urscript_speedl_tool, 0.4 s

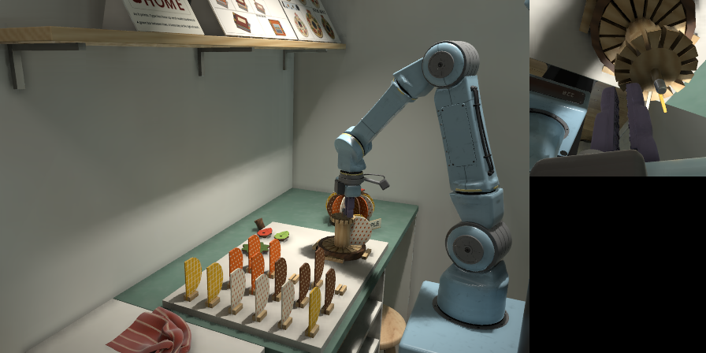R 238 431 1214, 0 100 0, -15 0 99, 8. Base. Camera 581, 0 26 97, 100 0 0

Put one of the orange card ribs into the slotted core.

speedl(in_tool([0.273, -0.084, 0.002, 0.00, -0.01, -1.11]), a=5)
rq_move(209)
set_base([0.000, 0.000, 0.000])
